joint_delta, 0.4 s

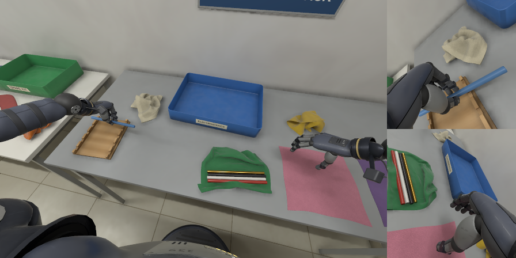R joints 5 71 -12 107 96 -56 -41, 458 -342 133, 5 7 -100, 60 80 8, 80, tips 15 0 124, 21 94 125, 4 94 125, -12 95 121, -28 95 107. L joints 53 79 -74 93 68 -35 22, 531 467 91, 0 -1 -100, -100 4 0, 7, tips 15 -34 125, 23 -55 127, 5 -57 126, -12 -56 121, -28 -50 109. Torso joints 788. Base. Head 10 52. Camera 124 13 642, 60 11 -79, 17 -98 0

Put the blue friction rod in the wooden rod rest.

R498501502500502501499501t500500500i500500500m500500500r500500500 L469482497371652562308493t502482494i498513495m500506497r500501500l500500500 B500500500 E500500
